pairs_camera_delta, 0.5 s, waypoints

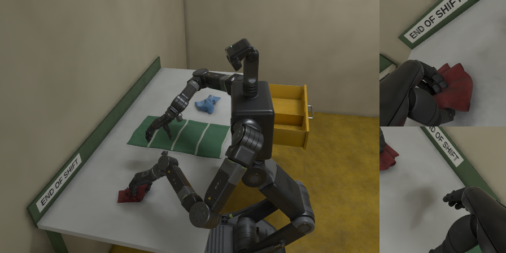R -157 65 1710, -4 84 54, -98 7 -19, 96, tips 15 -12 123, 21 106 124, 4 106 125, -12 106 122, -28 104 102. L -233 301 1558, -17 82 55, 98 15 9, 35, tips 15 -22 125, 21 -73 126, 4 -72 125, -12 -71 121, -28 -71 109. Base. Camera 1932, -5 -83 -56

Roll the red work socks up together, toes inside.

R: position x=+0 y=+0 z=+0 thumb thumb_x=+0 thumb_y=+0 thumb_z=+0 index index_x=+0 index_y=+0 index_z=+0 middle middle_x=+0 middle_y=+1 middle_z=+0 ring ring_x=+0 ring_y=+0 ring_z=+0 little little_x=+0 little_y=+1 little_z=+0 | L: position x=-10 y=+2 z=+1 rotation rx=+0.0 ry=+0.4 rz=-0.5 grip=-32 thumb thumb_x=+1 thumb_y=-24 thumb_z=-5 index index_x=-1 index_y=+18 index_z=-2 middle middle_x=+0 middle_y=+14 middle_z=-1 ring ring_x=+0 ring_y=+15 ring_z=+0 little little_x=+0 little_y=+14 little_z=+0 | base forward=+0 left=+0 turn_left=+0.0
